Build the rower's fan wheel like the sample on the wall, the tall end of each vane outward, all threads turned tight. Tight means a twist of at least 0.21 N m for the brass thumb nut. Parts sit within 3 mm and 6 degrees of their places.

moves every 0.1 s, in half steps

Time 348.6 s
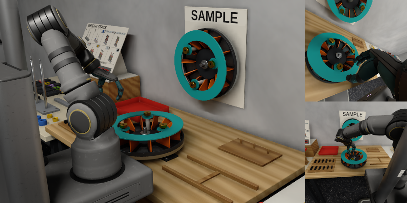C518 R459600572500600500600500494042t512512604i518567606m503566605e431526497

hold
hold
hold
hold
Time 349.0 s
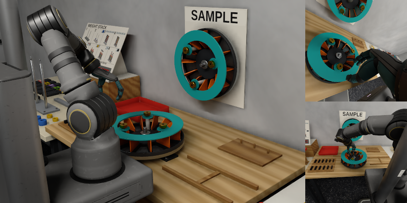C518 R459600572500600500600500494042t512512604i518567606m503566605e431526497

done
